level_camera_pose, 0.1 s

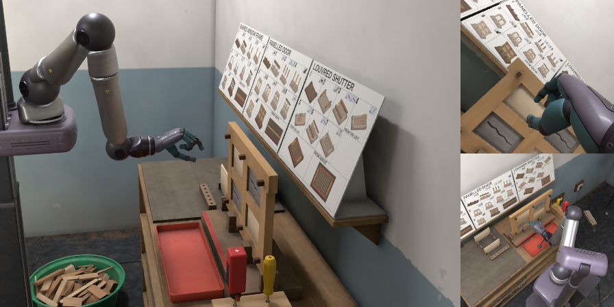R -90 584 1566, 80 59 11, 54 -78 30, 15, tips 15 26 124, 16 67 125, 6 44 75, -10 40 67, -22 39 60. Camera 1653, 1 35 94, 100 -3 0
R478646642580559511554422530015t500500500i500500500m500500500r500500500l500500500

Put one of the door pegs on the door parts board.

R479645647588543518539411523015m500500499r500500499
